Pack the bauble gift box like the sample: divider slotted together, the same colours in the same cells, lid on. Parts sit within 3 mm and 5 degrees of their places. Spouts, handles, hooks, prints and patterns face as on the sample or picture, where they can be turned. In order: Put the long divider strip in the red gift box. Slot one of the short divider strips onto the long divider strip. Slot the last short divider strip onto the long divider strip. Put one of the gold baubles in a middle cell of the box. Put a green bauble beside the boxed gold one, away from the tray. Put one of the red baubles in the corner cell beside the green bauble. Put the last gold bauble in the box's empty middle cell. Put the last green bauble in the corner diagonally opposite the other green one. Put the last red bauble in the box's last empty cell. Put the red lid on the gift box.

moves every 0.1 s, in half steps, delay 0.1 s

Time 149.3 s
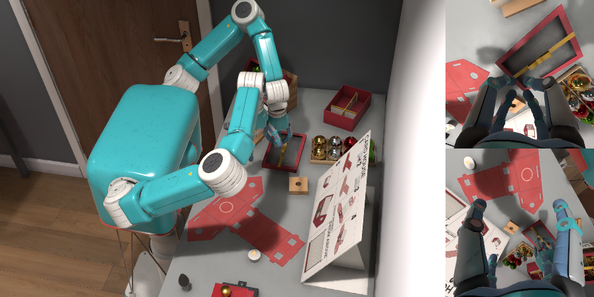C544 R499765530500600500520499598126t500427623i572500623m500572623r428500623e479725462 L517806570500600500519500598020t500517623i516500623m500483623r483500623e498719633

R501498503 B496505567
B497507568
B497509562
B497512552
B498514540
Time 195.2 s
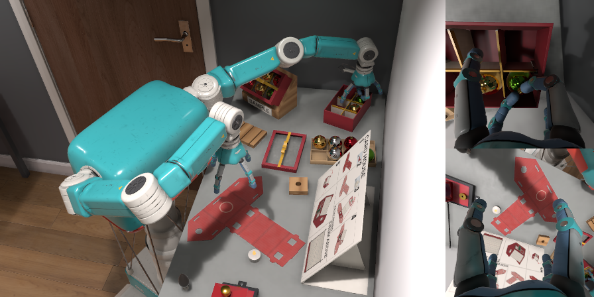C544 R481765497501600500563499578126t500427623i572500623m500572623r428500623e432725445 L604819632501600499480501598009t500511611i579500620m500489611r420500620e532753623

Li511500492r488500492
Li510500493r492500494
Li508500494
L499494502i505500496r498500499
L499490502
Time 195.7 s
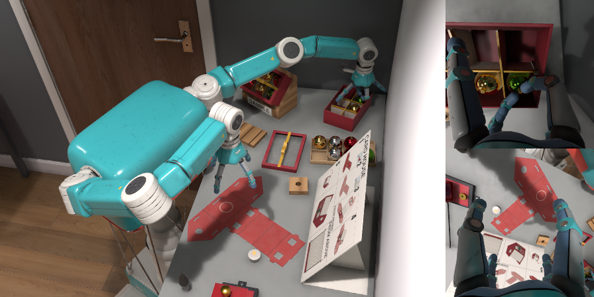C544 R481765497501600500563499578126t500427623i572500623m500572623r428500623e432725445 L604819632501600499480501598009t500511611i595500610m500489611r407500611e532753623

L500488500r498500498
L498480499r496500496
L498464499r496500497
L489456483
L475458453
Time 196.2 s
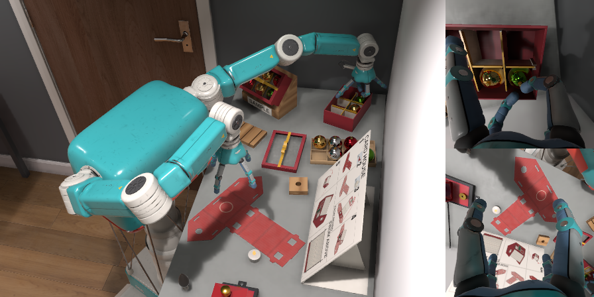C544 R481765497501600500563500578126t500427623i572500623m500572623r428500623e432725445 L603814632501600500480501598009t500511611i596500609m500489611r407500611e531751624

L462472426
L456488412
L458500404499500502500
L462504401e494482499
L464504400e502482488
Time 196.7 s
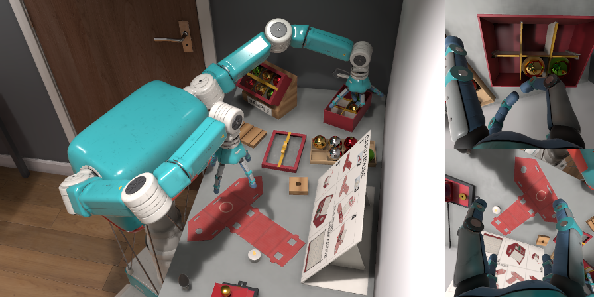C544 R481765497501600500563500578126t500427623i572500623m500572623r428500623e432725445 L592809607501600500480500598009t500511611i596500609m500489611r404500609e524740631

L465504398
L470504403
L476504404
L482502418
L486502441500502500500
